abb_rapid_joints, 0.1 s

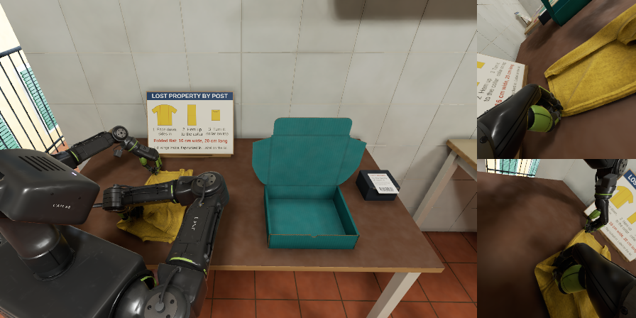R joints 94 -9 -99 103 57 -72 85, 334 200 819, -4 -1 -100, 81 58 -4, 0, tips 16 51 117, 22 61 124, 4 59 122, -12 61 122, -28 63 109. L joints 80 46 -79 58 113 -67 -58, 600 297 816, 1 -1 -100, -46 89 -1, 0, tips 17 -50 120, 23 -60 126, 4 -52 124, -13 -51 122, -28 -53 109. Torso joints 295. Base. Camera -100 -420 1572, 74 31 -60, 38 -92 -1
T_ROB_R: MoveAbsJ [94.4,-9.3,-99.5,102.5,56.5,-72.3,85.0], vmax, fine, tool0;
T_ROB_R: g_MoveTo 0.0;
T_ROB_R: Set_thumb [16.2,50.7,117.2];
T_ROB_R: Set_index [21.7,61.0,123.9];
T_ROB_R: Set_middle [3.8,58.5,122.1];
T_ROB_R: Set_ring [-12.3,61.3,121.8];
T_ROB_R: Set_little [-28.0,63.3,109.3];
T_ROB_L: MoveAbsJ [80.0,46.1,-78.7,57.8,113.2,-67.2,-57.8], vmax, fine, tool0;
T_ROB_L: g_MoveTo 0.0;
T_ROB_L: Set_thumb [17.5,-49.7,120.2];
T_ROB_L: Set_index [23.3,-59.6,125.9];
T_ROB_L: Set_middle [3.9,-52.2,123.5];
T_ROB_L: Set_ring [-12.5,-51.2,121.8];
T_ROB_L: Set_little [-27.8,-52.9,109.1];
Set_torso [294.6];
Set_base [0.0,0.0,0.0];

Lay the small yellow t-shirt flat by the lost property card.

T_ROB_R: MoveAbsJ [92.7,-9.4,-98.0,102.2,55.2,-74.1,83.7], vmax, fine, tool0;
T_ROB_R: Set_thumb [20.0,70.8,104.2];
T_ROB_R: Set_index [20.4,40.4,115.5];
T_ROB_R: Set_middle [4.8,51.5,120.1];
T_ROB_R: Set_ring [-12.3,57.3,121.8];
T_ROB_R: Set_little [-27.0,59.3,109.3];
T_ROB_L: MoveAbsJ [79.8,46.1,-78.8,57.9,112.9,-67.3,-57.7], vmax, fine, tool0;
T_ROB_L: Set_thumb [21.6,-79.6,100.0];
T_ROB_L: Set_index [19.0,-32.9,113.7];
T_ROB_L: Set_middle [4.8,-44.9,119.4];
T_ROB_L: Set_ring [-12.5,-51.1,121.8];
T_ROB_L: Set_little [-27.8,-52.8,109.1];
Set_torso [292.9];
